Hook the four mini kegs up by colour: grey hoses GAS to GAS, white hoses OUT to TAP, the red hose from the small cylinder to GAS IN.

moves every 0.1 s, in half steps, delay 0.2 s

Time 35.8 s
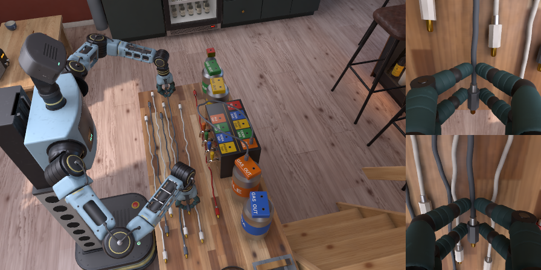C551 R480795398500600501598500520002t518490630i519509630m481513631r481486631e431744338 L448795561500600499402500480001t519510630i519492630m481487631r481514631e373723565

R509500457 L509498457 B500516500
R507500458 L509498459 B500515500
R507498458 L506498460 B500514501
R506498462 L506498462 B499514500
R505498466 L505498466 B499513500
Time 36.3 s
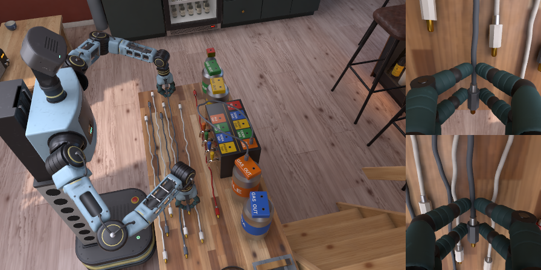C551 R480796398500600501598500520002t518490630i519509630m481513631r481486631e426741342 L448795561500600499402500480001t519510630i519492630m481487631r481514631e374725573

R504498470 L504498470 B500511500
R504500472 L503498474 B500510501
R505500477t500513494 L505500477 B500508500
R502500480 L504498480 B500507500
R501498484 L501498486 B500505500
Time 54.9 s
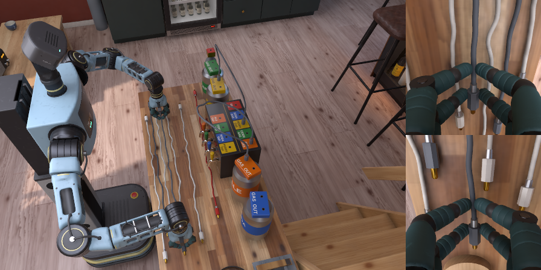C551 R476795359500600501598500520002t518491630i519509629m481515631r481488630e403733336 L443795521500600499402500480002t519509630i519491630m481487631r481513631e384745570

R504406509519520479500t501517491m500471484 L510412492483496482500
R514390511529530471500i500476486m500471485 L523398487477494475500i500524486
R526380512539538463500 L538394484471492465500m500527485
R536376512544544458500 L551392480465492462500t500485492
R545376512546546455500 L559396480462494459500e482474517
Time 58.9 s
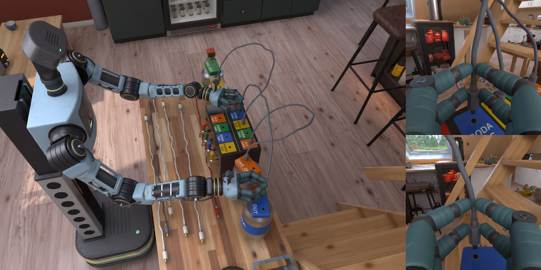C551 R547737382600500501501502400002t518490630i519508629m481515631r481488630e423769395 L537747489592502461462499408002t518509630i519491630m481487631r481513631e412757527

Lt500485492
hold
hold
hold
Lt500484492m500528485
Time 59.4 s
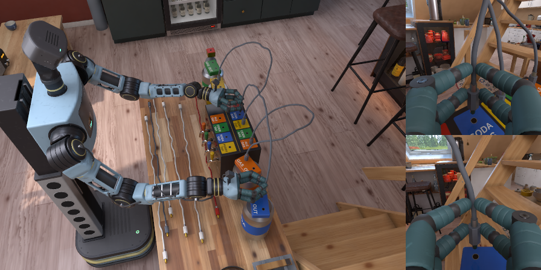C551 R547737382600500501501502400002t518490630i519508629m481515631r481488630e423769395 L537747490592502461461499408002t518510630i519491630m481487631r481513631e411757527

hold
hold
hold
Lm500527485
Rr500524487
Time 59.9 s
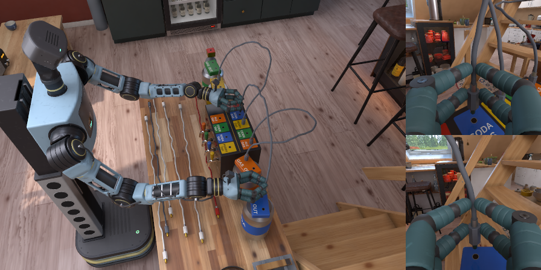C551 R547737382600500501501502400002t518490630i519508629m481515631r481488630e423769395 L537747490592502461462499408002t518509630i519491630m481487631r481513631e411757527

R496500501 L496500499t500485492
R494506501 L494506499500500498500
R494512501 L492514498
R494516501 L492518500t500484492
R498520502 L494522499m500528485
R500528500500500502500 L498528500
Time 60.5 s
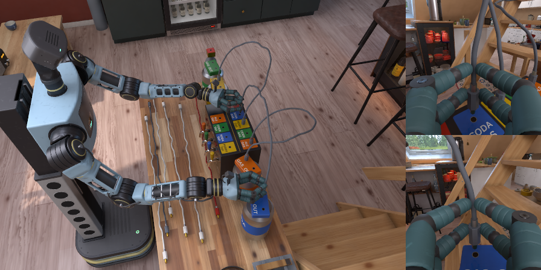C551 R546738382600500501501502400002t518490630i519508629m481515631r481488630e422769395 L537748489592501462462499408002t518510630i519491630m481487631r481513631e411757527

R504536501 L502536498
R506544499499500504500 L507544497500502502500m500527485
R510546500 L508550500501500506500
R514546501499500506500 L512550503t500485492e516484503
R518548500 L514552501502500509500e507500487
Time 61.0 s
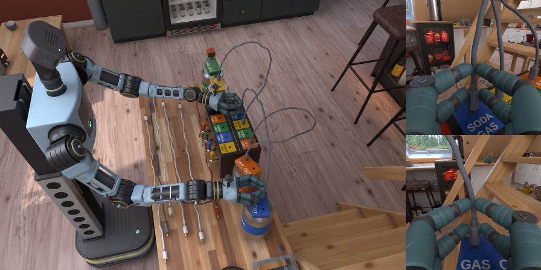C551 R546743381600500501501501400002t518490630i519508629m481515631r481488630e421770394 L537753489592500461461499408002t518509630i519491630m481487631r481513631e412755530

Le503506488
R514532501 L513534499t500484492
R508518502501498504500 L506520499502500502500m500528485
R502506500502498502500 L498506500e486510517
R496494501502500500500 L494496499500500500500m500527485e479522504
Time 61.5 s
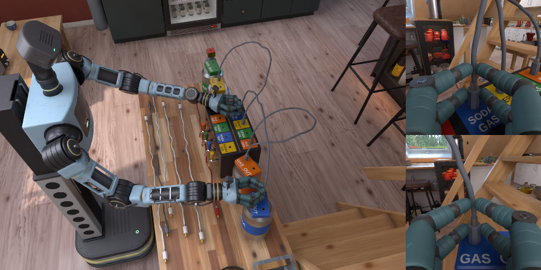C551 R546745381600500500500500400002t518490630i519508629m481515631r481488630e422769394 L537755489592501461461499408002t518509630i519491630m481487631r481513631e414752530

R492488500 L492490500500500500500e479526491
L492490500t500485492
R492490500500500498500 L492490500500500498500
hold
hold
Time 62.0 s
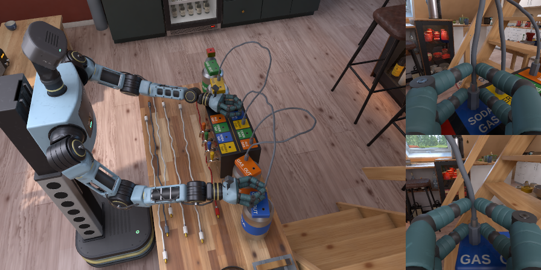C551 R546744381600501501501501400002t518490630i519508629m481515631r481488630e420770395 L536755489592501461461498408002t518509630i519491630m481487631r481513631e412756531

hold
hold
Rt501514493i500481489m500476488r500522488 Lt500486493i500522488m500525487r500474486
Rt500505497i500492496m500487494r500512495 Lt500495497i500510494m500514493r500485493
Rt500493500i500507500m500501499r500497499 Lt500507500i500494500m500498499r500501499
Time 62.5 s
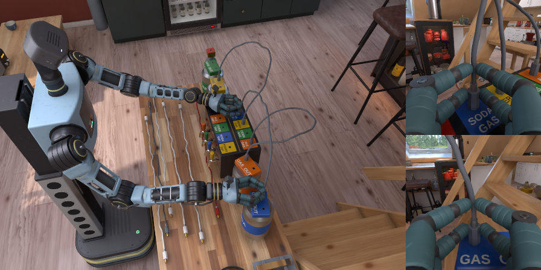C551 R546744382600500501501501400002t518490630i519508629m481514631r481488630e420771394 L536755489592501461461499408002t518509630i519491630m481487631r481514631e411756531

Rt501488501i500513502m500507500r500492501 Lt500512501i500487501m500492500r500508500
Rt501488501i500515502m500508500r500492500 Lt500512502i500485502m500491501r500508500
R496498501t500493501i500509502m500507501r500494501 Li500490502r500507501
Rt500498500m500503500r500497500 Lt500502501i500496501m500497501r500503501
Rm500501500
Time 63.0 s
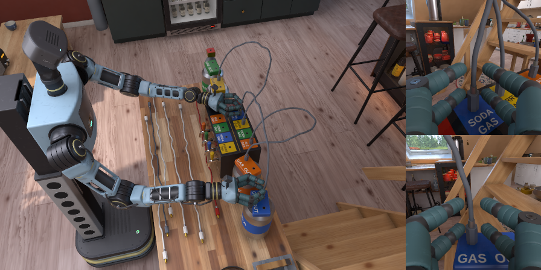C551 R545743381600499501501501400022t519480631i519518631m481519631r481480631e420770394 L536753489592500461461499408022t518520631i519482630m481481631r481519631e411756531

R493498503r500501500 L493498503t500499500r500499500
R483492503 L483492504
R465488503498498502500 L465486511502502502500
R440482502495494505500 L444480523503504507500
R413480496489488512500 L416478531507508514500
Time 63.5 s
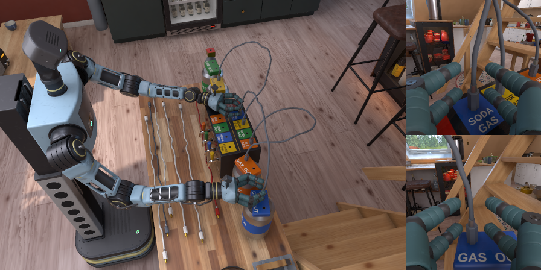C551 R545743382600500501501501400028t519478631i519522631m481522631r481478631e419771395 L535754490592501461461499408027t518522631i519478631m481478631r481522632e410757531

R388482486481480521500 L389484533513512523500
R369486480474474527500e424510398 L363488528520520531500
R356490477468466534500e417496380 L344494520525524538500
R348494476468462536500e416482378 L333498516526528540500
R346494475465460538500 L326500512526530542500
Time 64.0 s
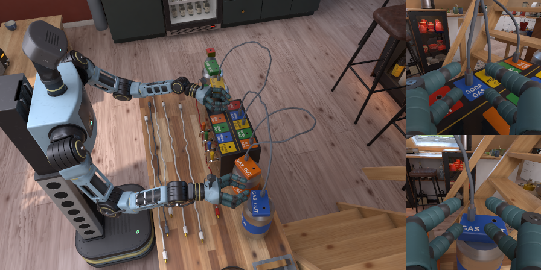C551 R528740380599510509510493401028t519478631i519522631m481522631r481479631e408774386 L519751495589513456455500410027t518522631i519478631m481478632r481522631e398765536

R348494476465460538500 L324502511526532542500
R351494478465458538500 L325502514526534540500
R361494481465456540500 L332504519528536541500
R377494484463452541500 L345506528532540542500
R394502488460450543500 L361510540534542540500
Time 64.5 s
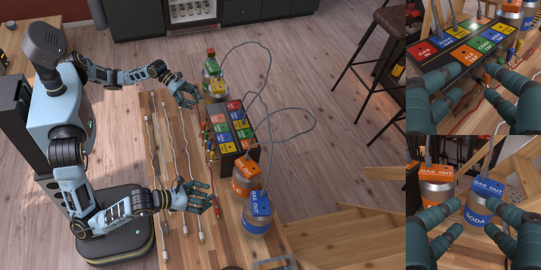C551 R497740375588538528538477410028t519478631i519522631m481522631r481479631e392770365 L484751497571545446439501421027t518522631i519478631m481478632r481522631e383763553

R411518495458448542500 L376520553537542539500
R424538502459446540500 L385532569537542537500
R430562510457446540500e487448448 L390548583540540533500
R435584515457444540500e474444449 L392560594541540529500
R439604520455444537500e472448457 L397572601543538528500
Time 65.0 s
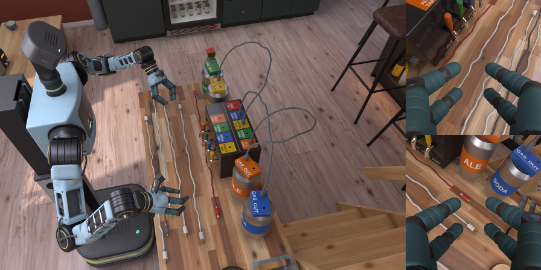C551 R476743373562568538571471436028t519478631i519522631m481522631r481479631e388760352 L456755506541573445421499439027t518522631i519478631m481478632r481522631e375753568

R444616523455444537500e481452463 L405580602546538524500
R451626526454442535500 L413586602550536523500
R458626526452442535500 L422588596553536520500
R466620525450442532500 L435588586555532518500
R475606521453448529500 L450582573552528515500
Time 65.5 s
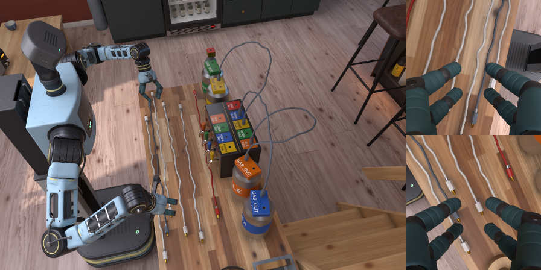C551 R463764377527592530595479478028t519478631i519522631m481522631r481479631e384750343 L435770526515592463408499461027t518522631i519478631m481478632r481522631e361741576

R483590515460456522500 L467576556545522512500
R490572508470468516500 L481566541533516507500
R493552503 L490552527522510505500
R495534503 L493534515
L496518507
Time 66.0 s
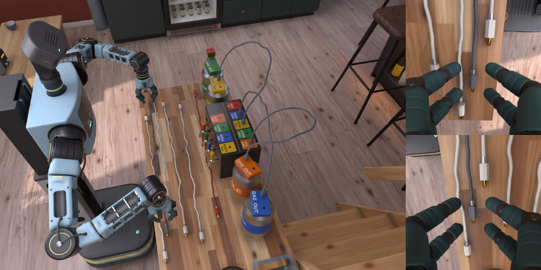C551 R458786380501600505599498516028t519478631i519522631m481522631r481479631e393739337 L426786541501600494402500479027t518521631i519478631m481478632r481522631e357735579

hold
L498502502
hold
hold
R498516498t500504501i500496500m500496501r500504500 L497508497t500496500i500505500m500504500r500496500
R497532497 L495520495t500492497i500512496m500513496r500487496
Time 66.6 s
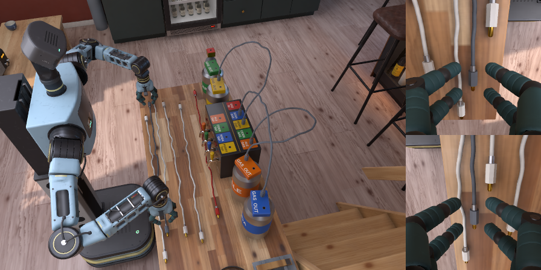C551 R458791381500600502598500519028t519478631i519522631m481522631r481479631e395737337 L425791543500600499402500481027t518522631i519478631m481478632r481522631e357737578

R497546497t500504499i500492498m500494498r500507498 L495528495t500497500i500504500m500504500r500497500
R498548500t500513495i500478492m500479492r500521492e500502500 L497532497t500491497i500513495m500514495r500486495
R498542500t500501500i500499500m500499500r500499500 L498534500t500502501i500497501m500497501r500503501
R500530500i500505502r500495502 L498536500
R504520501t500494502i500510503m500509503 L498536500
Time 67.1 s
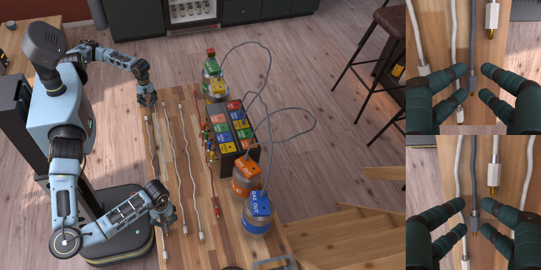C551 R458797380500600502598500519011t519485630i519512629m481513629r481488629e394738337 L425795542500600499402500481012t518515630i519486630m481487630r481513630e357738578

R508512502 L496532499
R510512502 L498528500i500499501
R508516502 L498524500
Rr500499500
hold
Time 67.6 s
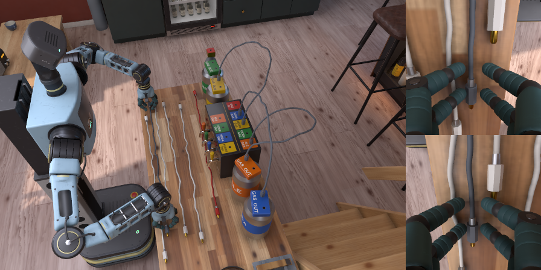C551 R459802381500600502598500519018t519483631i519517631m481517631r481483631e396739337 L425802542500600499402500481019t518518631i519483631m481483631r481517631e356741576

hold
hold
Rt500505500i500496500m500496500r500504500 Lt500496500i500505500m500504500r500496500
L498506500
Ri500496500 Lt500496500
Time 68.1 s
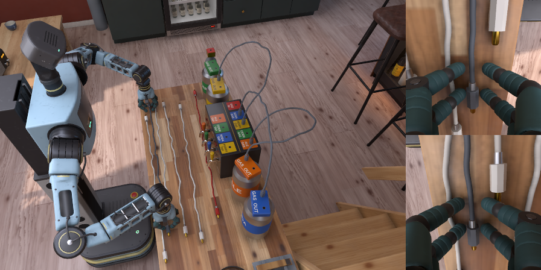C551 R460803381500600501598500519018t519482631i519517631m481517631r481483631e397739338 L425803542500600499402500481019t518518631i519483631m481483631r481517631e356741576

Rt500501500i500499500m500500501r500501500 Li500502500m500500501r500501500
Rt500507497i500489495m500488495r500513495 Lt500487494i500520490m500521490r500479490
Rt500517492i500475486m500473486r500527486 Lt500475485i500537474m500539474r500462475
Rt500525485i500464475m500461473r500539474 Lt500470479i500542462m500547461r500455462
Lt500474483i500538469m500542469r500459469
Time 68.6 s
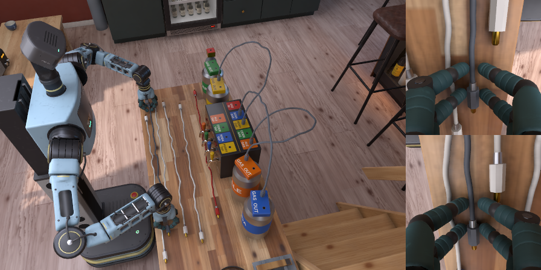C551 R460803381500600501598500519006t519489630i519511630m481514631r481485631e397739338 L425803542501600500402501481004t518510630i519490630m481485630r481514630e356741576

R496496501 L498498502t500473483i500539468m500542468r500458468
R498484502 L498486502
R498468502 L498470502
R498452500 L498452500
R496454499 L498454500
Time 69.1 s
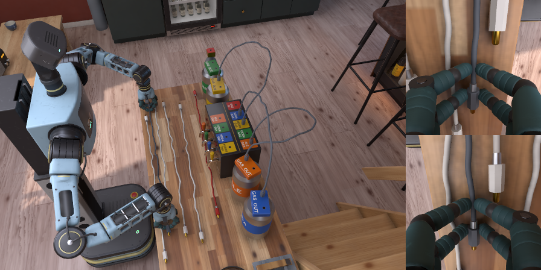C551 R460802381500600502598500519001t519491629i519508629m481513630r481487630e397739338 L425803542500600499402500481002t518510629i519491629m481487630r481513630e356741576

R496468499 L498468500t500474483
Rm500462474
hold
hold
Li500538469
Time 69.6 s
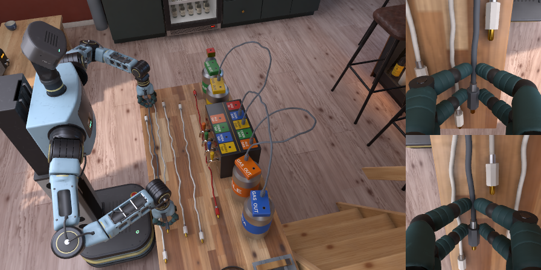C551 R459796381500600502598500519001t519491629i519508629m481513630r481487630e397737337 L425796542500600499402500481002t518510629i519491629m481487630r481513630e357738578

hold
hold
R498500498
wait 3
R498488500 L498486500
R500472500 L498472500500498500500
R500448502503504497500 L500448498497494497500
R503428507508510491500 L506426499493488494500
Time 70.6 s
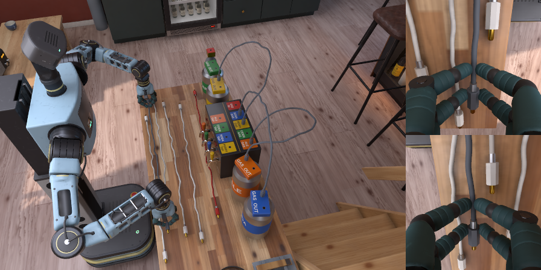C551 R460795381500600502598500519001t519491629i519508629m481513630r481487630e396737337 L425796542500600499402500481002t518510629i519491629m481487630r481513630e357738578

R514410519516520483500 L524404503488476487500
R532402533523528476500 L543388507484466480500
R551396548531534472500 L564380516480456471500
R563396560536538467500 L579376523477452464500
R573398571537540463500 L587376531476448460500
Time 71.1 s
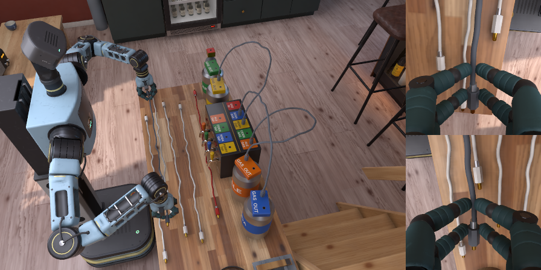C551 R462781383508599508599491510001t519491629i519508629m481513630r481487630e395738337 L428781542506600494405504470002t518510629i519491629m481487630r481513630e357732580

R575402577539540461500 L592376536478448459500
R581406583539538461500 L594382540477446456500
R581412589543538460500 L595388545477446452500e526518495
R581420591546538459500 L590400546478446448500e518526492
R580432595548540455500 L584414547479444444500
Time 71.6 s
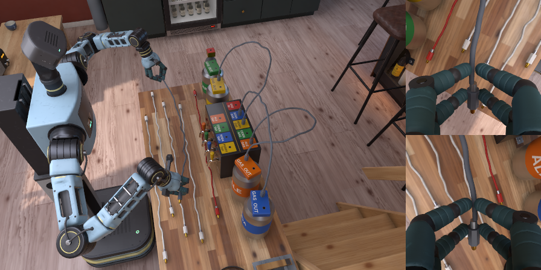C551 R477761398536590526593469479001t519491629i519508629m481513630r481487630e402740339 L447756548535593486425520437002t518510629i519491629m481487630r481513630e360731581

R580446597553540454500 L578436545478444440500
R581460599555540452500 L575454541477444436500
R584470604557540453500 L574470538477444434500
R585476608559540453500m500462473r500537474 L573478534477444434500
R584482612561540454500 L571484530476446431500
